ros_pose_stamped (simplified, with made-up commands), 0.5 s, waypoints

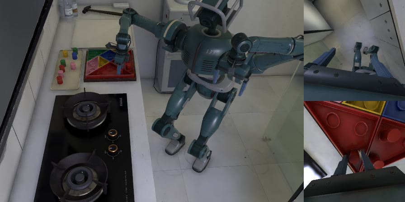R 309 -385 52, 4 -8 -100, -89 -46 0, 41. L 329 256 294, 0 0 -100, 0 -100 0, 110. Base. Camera 1269 536 1021, -61 -43 -67, -62 78 6
right_pose: {position: {x: 0.3090, y: -0.3851, z: 0.0519}, orientation: {x: 0.853, y: -0.521, z: 0.038, w: 0.025}}
right_gripper: {position: 0.0408}
left_pose: {position: {x: 0.3286, y: 0.2559, z: 0.2941}, orientation: {x: 1.000, y: 0.000, z: 0.000, w: 0.000}}
left_gripper: {position: 0.1100}
base: {forward: 0.0000, left: 0.0000, turn_left: 0.000}

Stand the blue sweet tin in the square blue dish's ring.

right_pose: {position: {x: 0.3139, y: -0.4118, z: 0.0805}, orientation: {x: 0.850, y: -0.524, z: 0.038, w: 0.025}}
left_pose: {position: {x: 0.3286, y: 0.2559, z: 0.2942}, orientation: {x: 1.000, y: 0.000, z: 0.000, w: 0.000}}
